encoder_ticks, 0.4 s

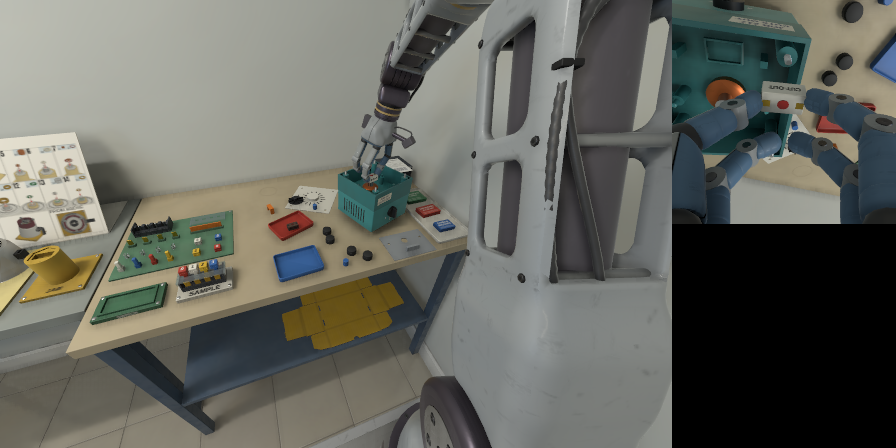R joints 17 23 95 14 58 -144, 874 -121 194, 15 16 -98, -50 86 7, 30, tips 18 -23 146, 18 23 146, -18 10 142, -18 -10 142. Torso joints 319. Base. Head -19 39. Camera 321 162 503, 74 -26 -63, -33 -94 0
2242,2305,3126,2202,2709,412,30,18,-23,146,18,23,146,-18,10,142,-18,-10,142,319,0,0,2048,1830,2489

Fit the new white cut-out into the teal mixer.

2292,2367,3024,2192,2771,377,15,18,-13,143,18,8,142,-18,10,142,-18,-10,143,319,0,0,2048,1830,2489
